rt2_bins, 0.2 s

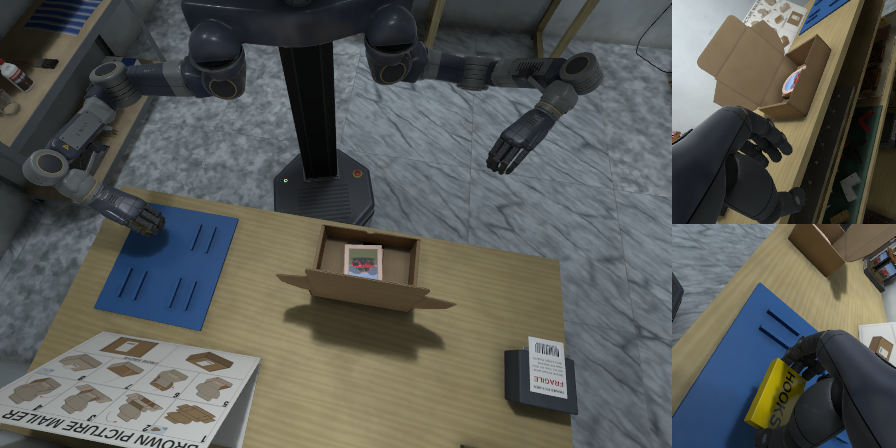R 382 -473 877, 8 -3 -100, 36 93 0, 69, tips 16 4 125, 21 88 125, 4 88 125, -13 88 122, -28 85 110. L 358 462 961, 28 -14 -95, -45 86 -25, 36, tips 15 -21 124, 21 -72 126, 4 -72 125, -13 -73 121, -27 -75 109. Base. Camera 782 19 1668, -39 2 -92, 10 99 -2

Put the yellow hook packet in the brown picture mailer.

0 128 128 131 128 128 128 110 128 128 128 128 128 128 128 128 128 128 128 128 128 128 128 128 128 128 128 128 128 158 128 128 128 128 128 128 128 128 128 128 128 128 128 128 128 128 128 128
